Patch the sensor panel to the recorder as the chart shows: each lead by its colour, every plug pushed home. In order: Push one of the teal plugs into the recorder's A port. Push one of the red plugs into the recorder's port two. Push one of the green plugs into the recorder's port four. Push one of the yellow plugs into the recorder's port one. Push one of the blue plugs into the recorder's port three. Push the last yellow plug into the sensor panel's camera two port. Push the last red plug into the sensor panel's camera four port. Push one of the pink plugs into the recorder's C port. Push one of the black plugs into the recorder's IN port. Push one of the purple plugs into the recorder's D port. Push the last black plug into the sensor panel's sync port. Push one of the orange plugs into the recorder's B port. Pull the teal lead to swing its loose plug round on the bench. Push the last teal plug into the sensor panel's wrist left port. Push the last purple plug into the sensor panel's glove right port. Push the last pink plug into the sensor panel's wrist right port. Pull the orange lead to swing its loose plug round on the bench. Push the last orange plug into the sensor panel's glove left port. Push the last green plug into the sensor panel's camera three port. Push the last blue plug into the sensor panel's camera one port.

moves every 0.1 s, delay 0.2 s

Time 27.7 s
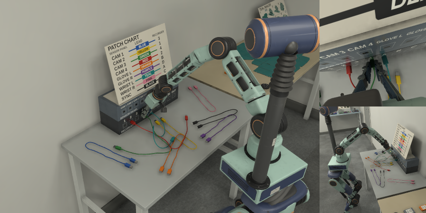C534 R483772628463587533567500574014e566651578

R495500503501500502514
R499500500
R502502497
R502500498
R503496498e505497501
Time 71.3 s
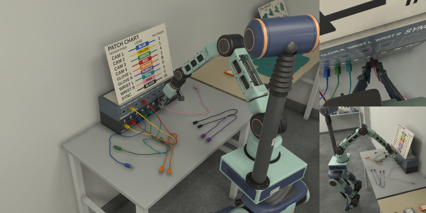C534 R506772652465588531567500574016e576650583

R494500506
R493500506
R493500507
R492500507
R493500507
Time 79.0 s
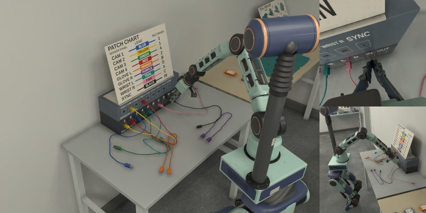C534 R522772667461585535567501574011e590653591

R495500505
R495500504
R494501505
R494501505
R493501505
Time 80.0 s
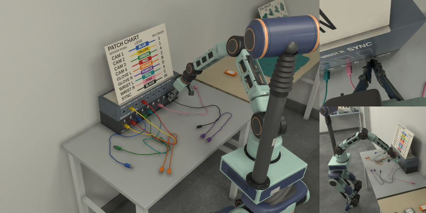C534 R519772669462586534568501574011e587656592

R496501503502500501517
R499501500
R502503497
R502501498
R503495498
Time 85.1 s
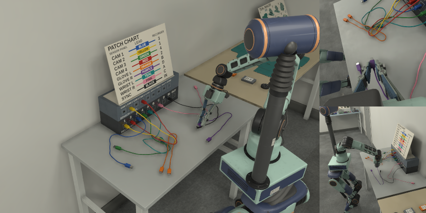C534 R556767606463587467435501576016e642657588

R471492538501534501500
R473495537501533501500
R473495536501534500500
R472497537501534500500
R472498538501534500500
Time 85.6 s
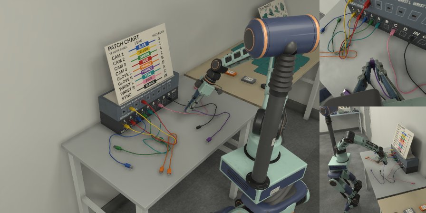C534 R539761629450586497496501600016e632649586

R471502539501533500500
R469507540501532500500
R469517536502528500500
R472526531502523500500
R477526523502514500500
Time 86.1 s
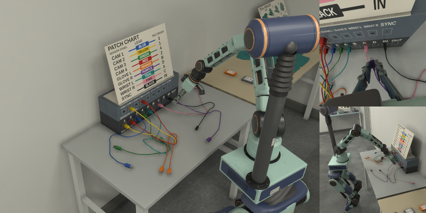C534 R524762649456586526554502584016e604643585

R483519516501506499500
R492510508
R498505502
hold
hold
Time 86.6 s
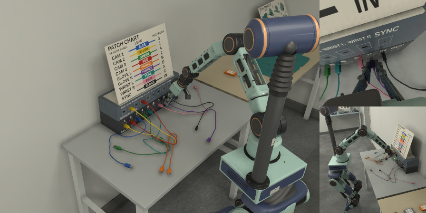C534 R515772659462586534568500574016e582651586

hold
R500500500
R499500501
R498500502
R498500503
R497500503
R496500504
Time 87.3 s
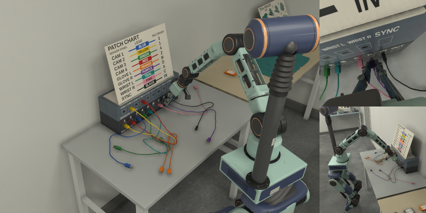C534 R514772659463586534568500574016e582651587

R496500503
R495500504
R494500505
R494500506
R493501506
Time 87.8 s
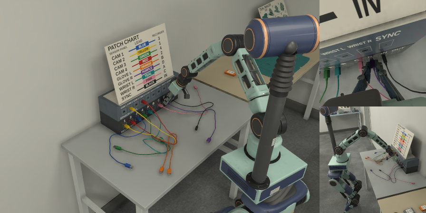C534 R513772660463586534568500574016e581652587

R492501507
R492501507501500501500
R492501507
R492501507
hold
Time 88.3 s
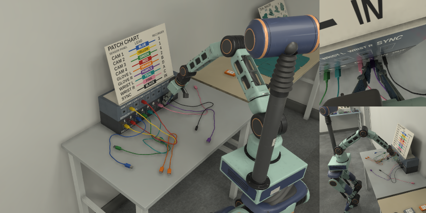C534 R512772661463587533568500574016e580653588

hold
R496501503502500502515
R499501500502500502512
R501502498
R502500499
R503495498
R505490495500499500500
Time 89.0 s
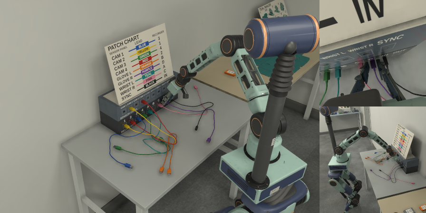C534 R512772661462586534568500574028e580653588

R511482488500498500500
R518478482500495500500
R523482477500485500500
R523491474499474499500
R521497476499468500500
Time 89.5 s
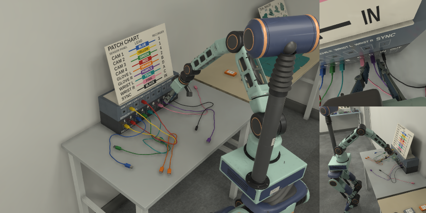C534 R516765656461586533565500576028e587646584

R518499478499467500500
R518500480499467500500
R516501481499467501500
R516502482499467501500
R516502483499468500500
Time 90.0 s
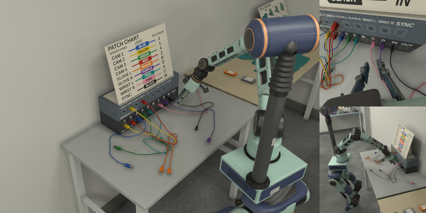C534 R527762643450586508516500599028e616650591

R515503482499468500500
R515504482500468500500
R516505482500467500500
R516505482500468499500
R516506481499468499500
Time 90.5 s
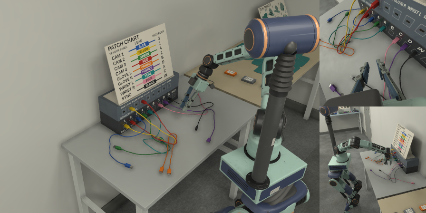C534 R535763635453586481463500593028e627663597

R517507480500468500500
R519509479500468500500
R521510478500470499500e495512506
R519511480500477499500
R516511482500485500500
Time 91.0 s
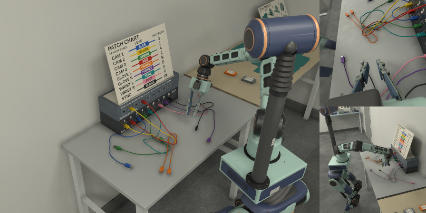C534 R545767623474586457414500550028e624671602

R510507489500493500500
hold
R500500500
hold
R500501500
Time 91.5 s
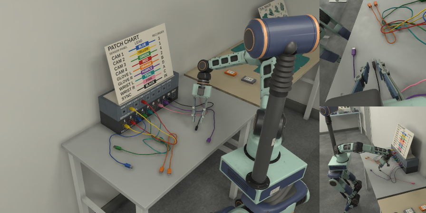C534 R552771616486587452404500528028e626673602

R500506500
R500512500
R500516500
R499517500
R500515500
R500511500
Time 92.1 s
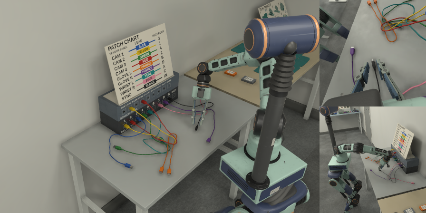C534 R552774616486587452404500528028e625676603

R500506500
R499504500
hold
R500501500
hold
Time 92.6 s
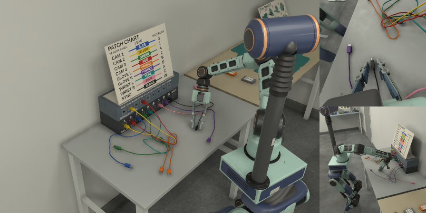C534 R551781616486587452404500528028e624679604

hold
R500500500500500499490
R500500500500500499490
R500500500500500500472
hold
hold
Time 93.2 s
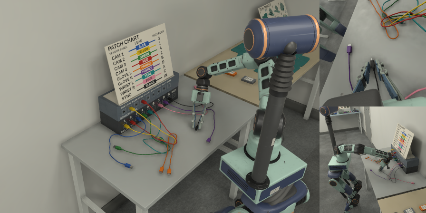C534 R551781616487587452404501528021e624678604

hold
hold
R500498500
R500487502500501500500
R500475506500504500500
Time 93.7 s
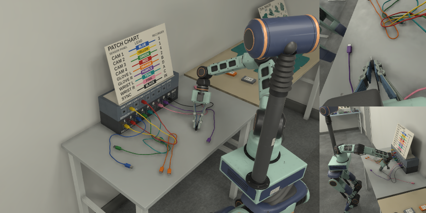C534 R551780616486587452404500528011e624678604

R497467514500515500500
R492465520499527500500
R489469523499533501500
R488476523499534501500
R487480523499534501500
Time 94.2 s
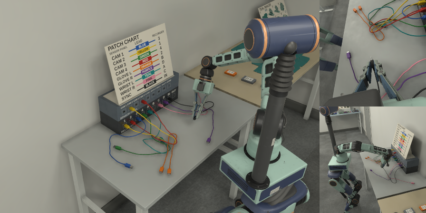C534 R550767622476587456412501548011e627670601

R487483523499534501500e511483488
R488485523500534501500
R488486524500534501500
R488486524500534501500
R488487524500534501500
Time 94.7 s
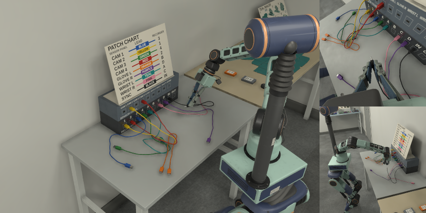C534 R543756635452586481464501593011e633660594

R488487524501534501500
R488488525501534501500
R486489527501534500500
R483491530501534500500
R478496532501532500500
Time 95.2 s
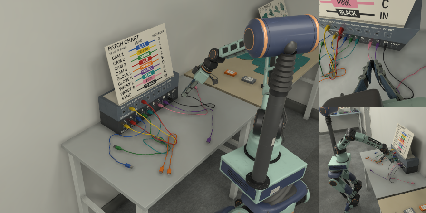C534 R536749649448585514527501596011e625646585

R475502532501529500500
R475505527501518500500
R480507519
R490506510
hold
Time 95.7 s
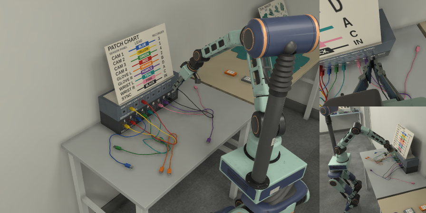C534 R524749664460584536567501574011e599640581

hold
hold
hold
R499500501
R498500503
R497500503
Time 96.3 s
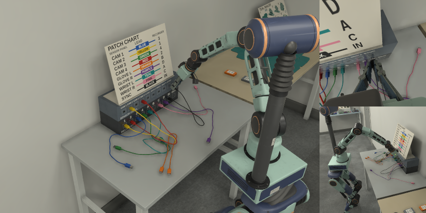C534 R523750666460584536567500574011e596642583

R497500503
R496499504
R496500504
R495500504
R495500504
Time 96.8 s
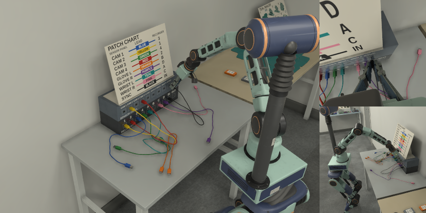C534 R522750667460584536567500574011e595643584

R494500505
R494500505
R493501506
R492501507
R491501508
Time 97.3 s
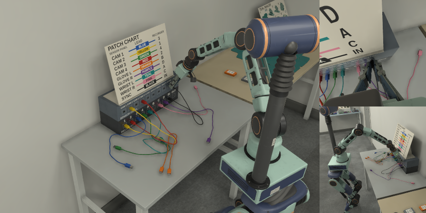C534 R520750669461585535567501574011e593645585

R492501507
R492501507
hold
hold
R496501503502500502517
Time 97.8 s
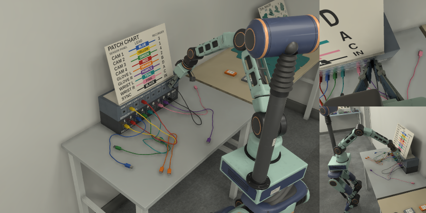C534 R519750669461585534567501574011e592646586

R499501500
R502503497
R502500499
R503495498
R505490494
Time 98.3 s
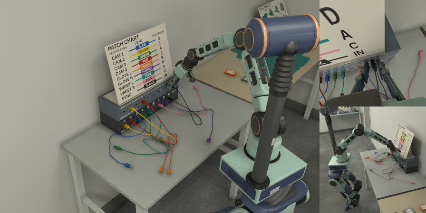C534 R519750669460584536567500574028e593645585

R508483484500499500500
R509478472500497500500
R504484456500490500500
R497495443499483499500
R492504437499478499500
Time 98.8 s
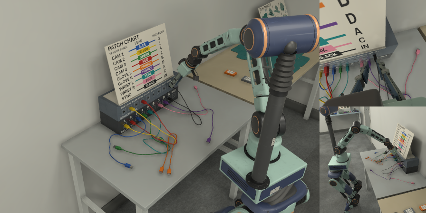C534 R522742660458584535565500576028e597638579

R490507436499474499500
R490508436498471499500
R489508437498468499500
R489508437499466500500
R490509437499465500500
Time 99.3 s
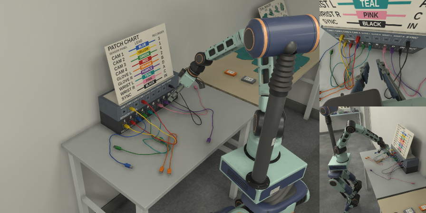C534 R518744627449585513525500597028e610633574

R490511437499465499500
R490514439499465499500
R490518438499464499500
R492520440499465500500
R492521441500467500500
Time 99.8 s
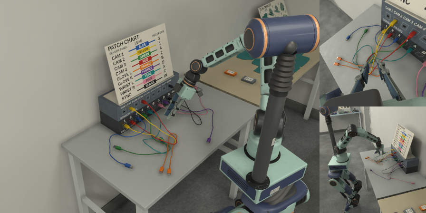C534 R513749596451586484468500595028e615640582

R492522442500468499500
R492522442500470499500
R492522442500473500500
R492521444500477500500
R493520447500480500500
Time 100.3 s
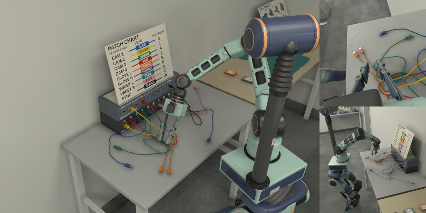C534 R508762561473586457416501555028e602652592

R494516458500487500500
R496511470500493500500
R498506484
hold
R500500500500500500500
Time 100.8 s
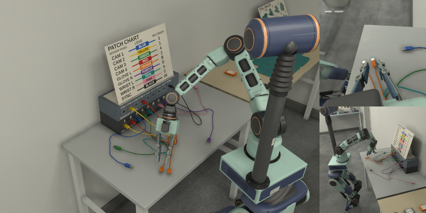C534 R505771539485586452405501530028e584658593

hold
R500501500500500500493
R500505501
R500511502
R500516502
R500518501
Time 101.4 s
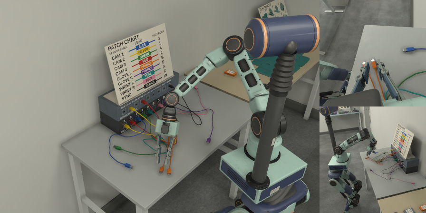C534 R505772538485586452405501530022e582659593

R500515500
R500510500
R500506500
R500504500
hold
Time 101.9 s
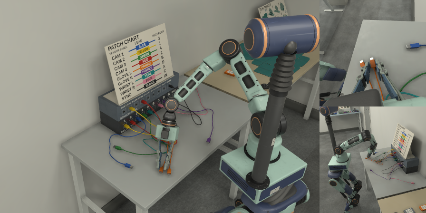C534 R505780539485586452405501530021e579663594

hold
hold
R500500500500500500479
hold
hold
hold
